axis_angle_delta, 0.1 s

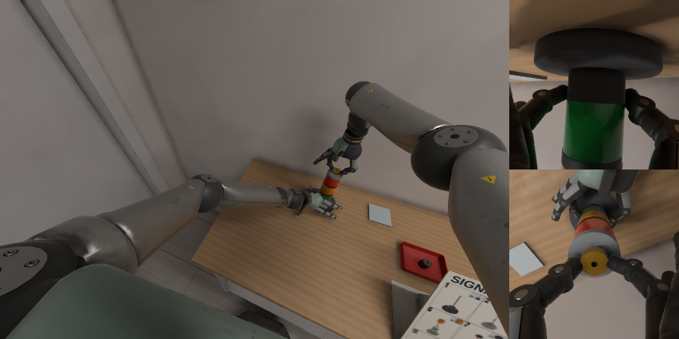R 708 -124 232, 1 0 -100, 43 90 1, 23, tips 0 -21 145, 23 83 143, 0 20 146, -23 80 145. L 702 -120 43, 60 -58 -55, 69 72 0, 51, tips 0 37 145, 23 -90 140, 0 -32 146, -23 -78 145. Base. Camera 134 25 777, 64 21 -74, 31 -95 0

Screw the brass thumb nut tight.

right position: -0.1 0.1 0.0; rotation: 0.00 0.00 -1.00 27.6; gripper: 0.8; thumb: 0.0 1.8 -0.7; index: 0.0 0.0 0.0; middle: 0.0 -2.7 -1.3; ring: 0.0 0.0 0.0
left position: 0.0 0.0 0.0; rotation: -0.48 -0.09 0.87 0.1; gripper: 3.6; thumb: 0.0 -2.0 -0.5; index: 0.0 0.0 0.0; middle: 0.0 3.1 -1.0; ring: 0.0 -0.1 0.0
base: 0.0 0.0 0.0
